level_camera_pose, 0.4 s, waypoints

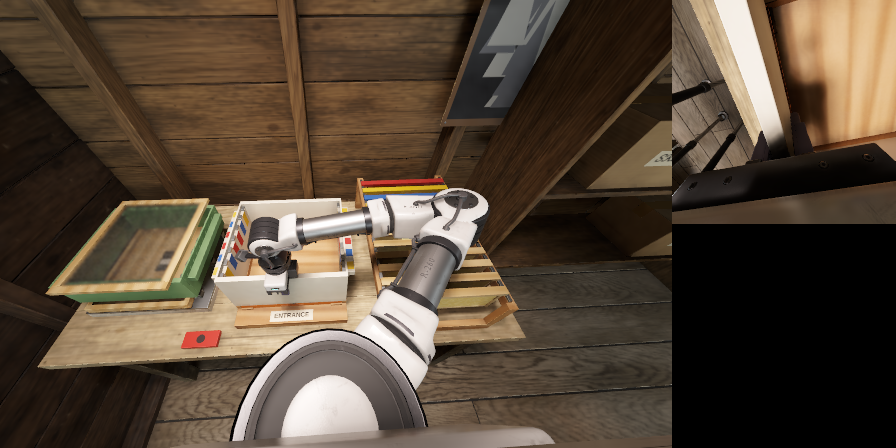R -139 579 274, 0 100 0, -5 0 100, 19. Base. Camera 732, 0 76 66, 100 0 0
R465645319500600500495500600019 B500500500

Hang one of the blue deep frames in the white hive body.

R465645318500600501495499600036
